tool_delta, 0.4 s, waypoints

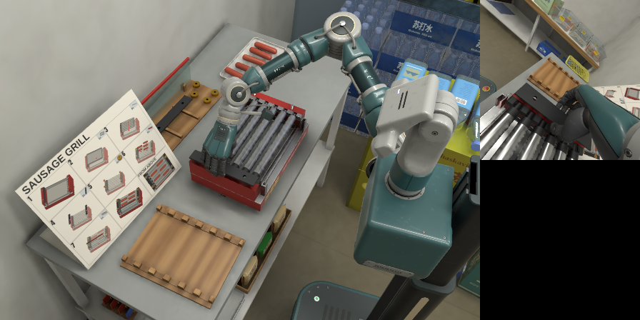R -36 1060 796, -1 100 -2, -40 -2 -92, 29, tips 15 26 124, 21 70 125, 4 69 125, -12 68 122, -28 67 109. Base. Camera 1196, 1 79 61, 100 -1 0

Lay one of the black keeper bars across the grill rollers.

R500498504500500500485t500517496i499491498m500496499r500497499l500500500 B499499500
